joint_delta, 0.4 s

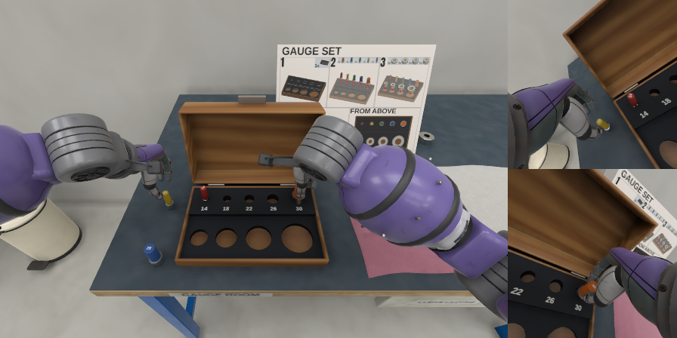R joints 72 31 -52 119 21 -104 66, 509 -105 896, -1 -1 -100, 98 -21 0, 15, tips 14 27 125, 21 59 125, 3 55 126, -12 52 122. L joints 96 62 -78 124 -137 72 -113, 500 201 906, 0 0 -100, -100 0 0, 34, tips 15 -22 124, 22 -71 126, 3 -71 125, -12 -72 122. Torso joints 410. Base. Head 0 46. Camera 175 0 1291, 70 0 -72, 0 -100 0

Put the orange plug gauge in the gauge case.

R493502498497494509501485t500521494i499486494m501493497r500501500 L500500500500500500500499t500500500m500500500r500500500 B500500500 E500500
